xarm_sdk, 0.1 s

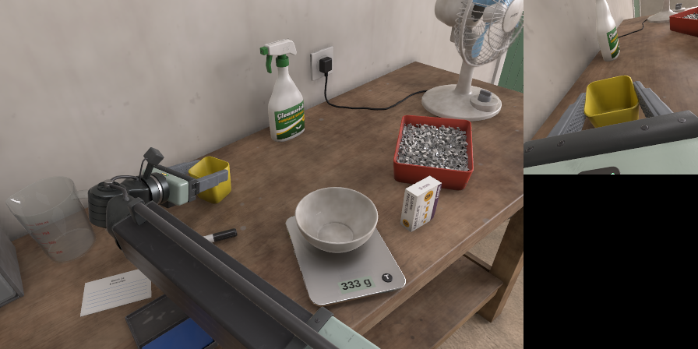R 647 -662 952, -40 -85 -34, -91 42 1, 74. Camera 340 -5 1462, 21 -77 -60, -98 -19 -11
arm.set_servo_cartesian([646.9, -662.0, 952.2, 178.6, -70.1, -113.4])
arm.set_gripper_position(571)

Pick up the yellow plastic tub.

arm.set_servo_cartesian([647.2, -661.5, 952.7, 179.0, -70.1, -113.7])
arm.set_gripper_position(427)
